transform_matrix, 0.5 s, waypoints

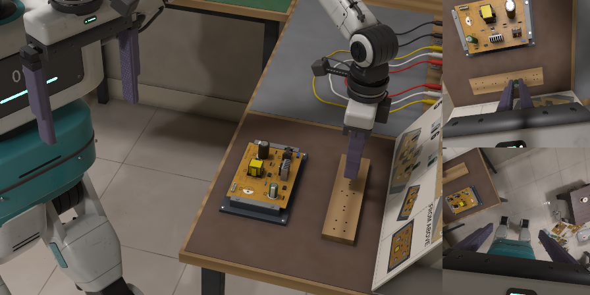R 305 5 317, 0 0 -100, 0 -100 0, 128. L 458 453 51, 0 0 -100, -47 88 0, 14. Base. Camera 976 -418 877, -55 56 -62, 70 71 2
right matrix: 1.000 -0.002 -0.002 0.305 -0.002 -1.000 0.000 0.005 -0.002 0.000 -1.000 0.317; gripper: 0.128
left matrix: -0.884 -0.467 0.000 0.458 -0.467 0.884 0.001 0.453 -0.001 0.001 -1.000 0.051; gripper: 0.014
base: 0.000 0.000 0.000

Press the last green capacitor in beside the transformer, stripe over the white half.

right matrix: 1.000 -0.002 -0.001 0.305 -0.002 -1.000 0.000 0.005 -0.001 0.000 -1.000 0.317
left matrix: -0.971 0.240 0.001 0.433 0.240 0.971 0.001 0.415 -0.001 0.001 -1.000 0.085; gripper: 0.000
